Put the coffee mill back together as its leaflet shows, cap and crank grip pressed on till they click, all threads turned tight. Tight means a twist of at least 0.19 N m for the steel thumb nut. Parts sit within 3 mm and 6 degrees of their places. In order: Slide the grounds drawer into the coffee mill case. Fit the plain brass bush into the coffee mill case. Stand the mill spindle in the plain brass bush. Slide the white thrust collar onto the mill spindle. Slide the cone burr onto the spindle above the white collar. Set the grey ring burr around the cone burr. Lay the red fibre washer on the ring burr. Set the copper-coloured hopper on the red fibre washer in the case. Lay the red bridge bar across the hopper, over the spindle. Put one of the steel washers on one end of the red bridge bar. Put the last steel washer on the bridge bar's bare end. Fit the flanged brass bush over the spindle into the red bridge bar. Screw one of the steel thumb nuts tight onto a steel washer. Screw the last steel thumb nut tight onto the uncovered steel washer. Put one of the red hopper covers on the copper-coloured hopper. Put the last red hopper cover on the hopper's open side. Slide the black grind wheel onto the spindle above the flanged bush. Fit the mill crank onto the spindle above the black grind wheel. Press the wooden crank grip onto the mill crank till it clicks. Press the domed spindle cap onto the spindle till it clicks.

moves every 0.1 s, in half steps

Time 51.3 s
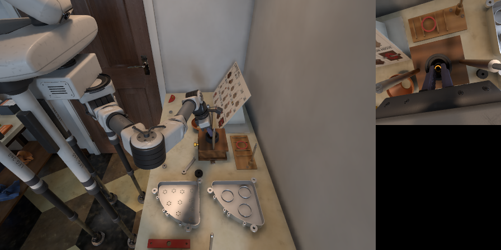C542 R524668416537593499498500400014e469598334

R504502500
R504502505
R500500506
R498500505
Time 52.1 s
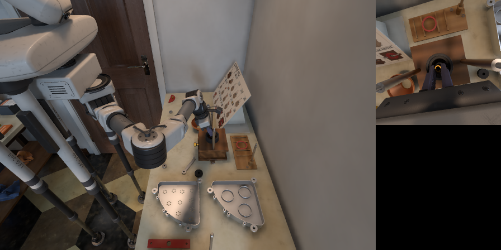C542 R524668417537593499498500400014e469599335

R500500496
R502500495
hold
R503502501
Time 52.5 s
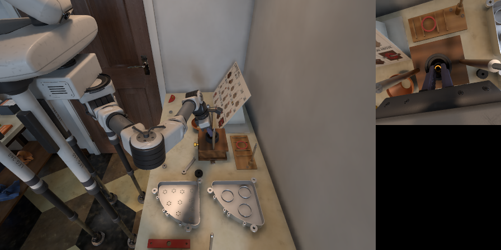C542 R524668416537593499498500400014e468599334

R503506503
R501510502
hold
R500502500500500500500
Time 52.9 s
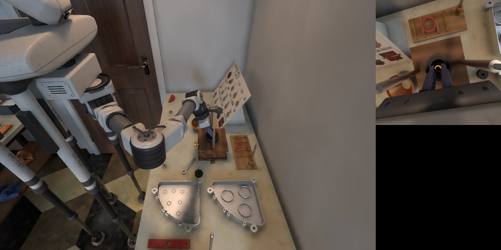C542 R525668416537593499498500400014e469599335

R501502502501500502500
hold
hold
R500500500
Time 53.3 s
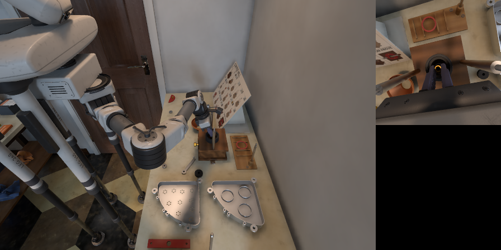C542 R525668416537593499498500400014e469599335

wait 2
R500502500
R500504500
R500506500
R498506501
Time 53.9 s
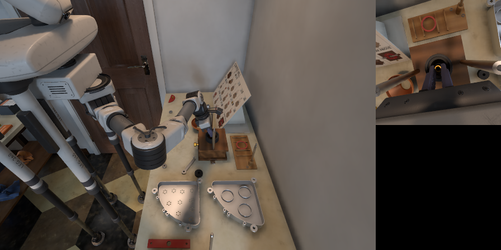C542 R525669416537593499498500400014e469599335

R498506501
R500506500
R500506500
R500508500
hold
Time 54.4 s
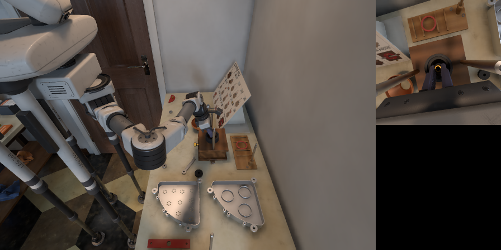C542 R525670416537593499498500400014e469600335

hold
R501506502
R500506500
hold
R499506498
R498506501
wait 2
R499508503
R500506504
hold
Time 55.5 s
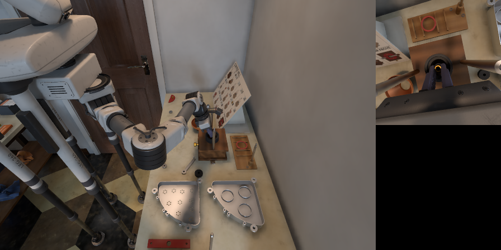C542 R525670416537593499498500400014e469600335

R503506501
hold
R503506503
R503506501
R504506499
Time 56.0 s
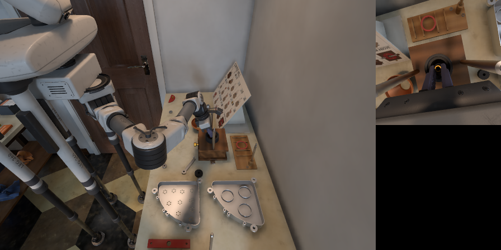C542 R525670416537593499498499400014e469600335

hold
R503506497
R500506496
hold
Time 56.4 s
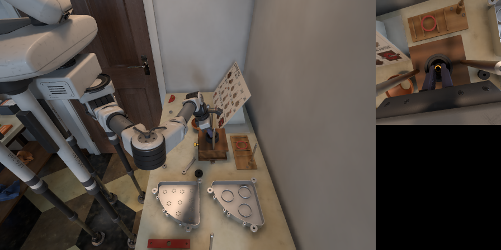C542 R525670416537593500498500400014e469600334

R499508496
hold
R496506495
R495506498
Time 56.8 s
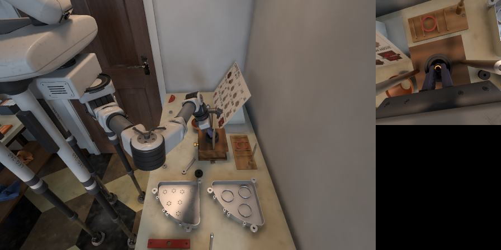C542 R525670416538593500498501400014e469600334

R496508500
R494508500
hold
R494506502
R493506505
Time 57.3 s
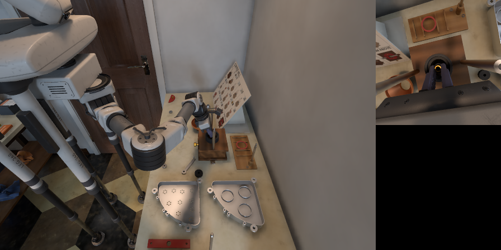C542 R525670416538593499498500400014e469600334

R496508506
hold
R497506508
R499506509
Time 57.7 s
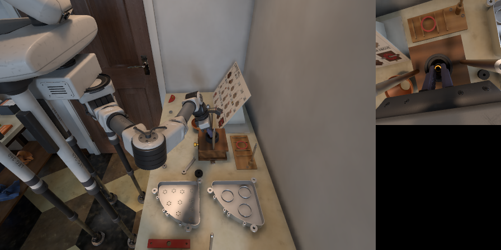C542 R525670416538593498497499400014e470600335

R501506508
hold
R503506507
R505506507
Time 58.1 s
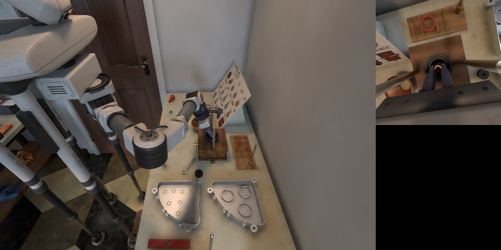C542 R525670416537593498497498400014e470599335

R507506506
R508506503
R507506502
R504506500504500499500
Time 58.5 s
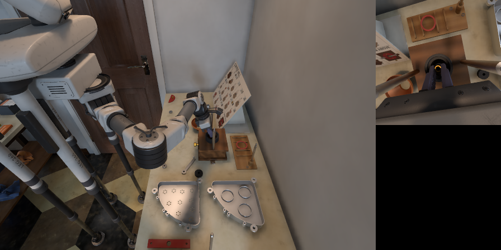C542 R525670416536593498498499400014e470599335

R503506497502502499500
R500506496
R499506496502502499500
hold
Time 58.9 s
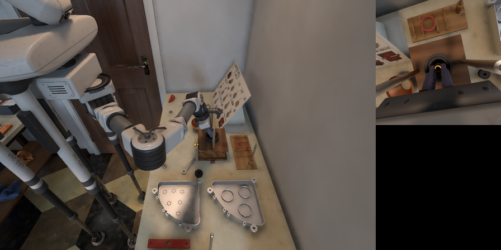C542 R525670416537593500496501400014e469600334

R499506496498502501500
hold
R499508496
R498508494
R497506493
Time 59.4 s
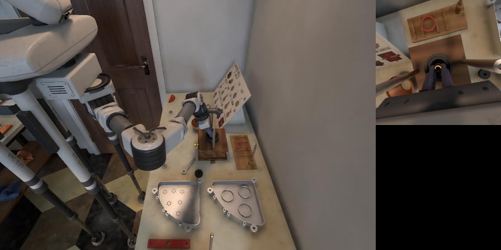C542 R525670416537593499496501400014e469600334

R496508491
R494508489
R491506488
R500500500500500500500
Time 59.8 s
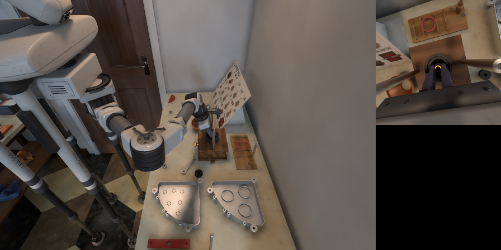C542 R525670416538592500497502400014e468600334

hold
hold
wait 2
R499500498500500500511
hold
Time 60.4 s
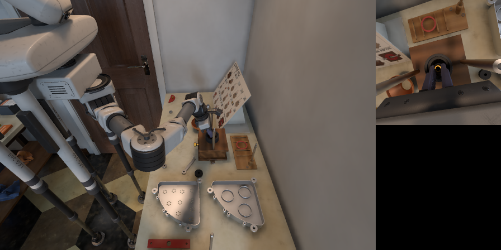C542 R525670416538593500497502400014e468600334

hold
hold
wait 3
R502498499
R500486500
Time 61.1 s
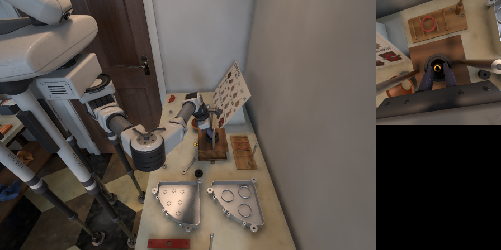C542 R525669416538593500497501400025e468600334

R500470500
R499442498
R503418497501502502500
R514408491500506504500
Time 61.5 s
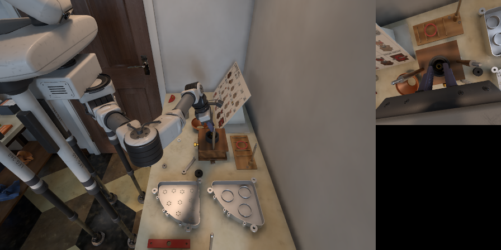C542 R525655415537593500495502400025e467594333

R526410484498512507500
R538422475500520511500
R548440469501528515500
R564474459502534516500
